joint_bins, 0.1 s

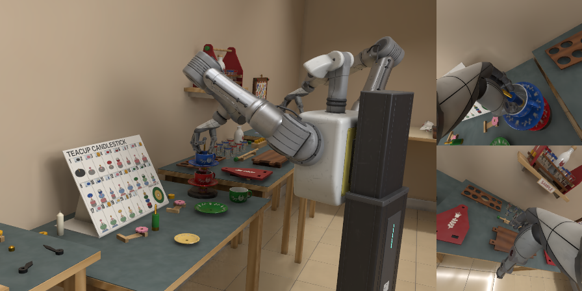R joints 7 145 -31 107 -22 29 156, 503 -487 331, 0 0 -100, 100 0 0, 104, tips 9 -10 133, 25 112 135, 7 113 135, -11 113 131. L joints 117 31 -107 108 78 -76 128, 644 -25 196, 1 -1 -100, -89 -45 0, 29, tips 15 -28 134, 26 -73 135, 7 -73 135, -11 -44 72. Torso joints 558. Base. Camera -584 1364 570, 63 -76 -19, -76 -64 5

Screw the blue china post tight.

128 128 128 128 128 128 128 255 128 128 128 128 128 128 128 128 128 128 128 128 128 128 128 128 128 128 128 69 128 127 128 128 128 128 128 129 128 128 128 128 128 128 128 128
